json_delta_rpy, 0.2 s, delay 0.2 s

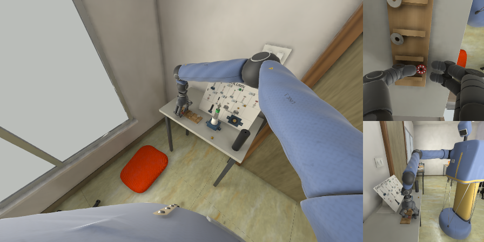R 823 232 13, 0 -1 -100, -92 39 0, 30, tips 0 -27 159, 15 25 160, -15 25 160. Base. Camera 134 23 717, 64 20 -74, 30 -95 0

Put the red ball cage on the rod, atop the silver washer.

{"arm": {"grip": 0.12, "index": {"index_x": 0.0, "index_y": -1.7, "index_z": 0.0}, "middle": {"middle_x": 0.0, "middle_y": -1.1, "middle_z": -0.9}}}
